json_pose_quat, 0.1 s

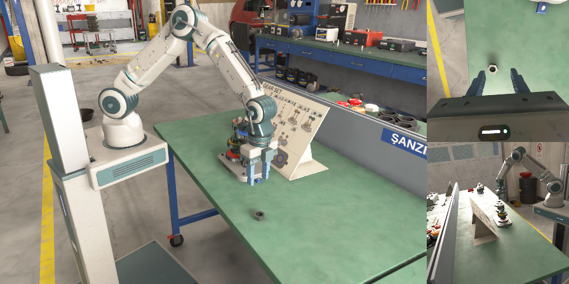R 245 -510 123, 0 0 -100, 100 -9 0, 50. Base. Camera -401 -1052 644, 59 68 -43, 75 -66 -2
{"arm": {"position": [0.245, -0.510, 0.123], "rotation": [0.000, 0.740, 0.673, 0.002], "gripper": 0.050}, "base": [0.000, 0.000, 0.000]}

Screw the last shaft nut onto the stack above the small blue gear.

{"arm": {"position": [0.229, -0.530, 0.089], "rotation": [0.004, 0.681, 0.732, 0.001]}}
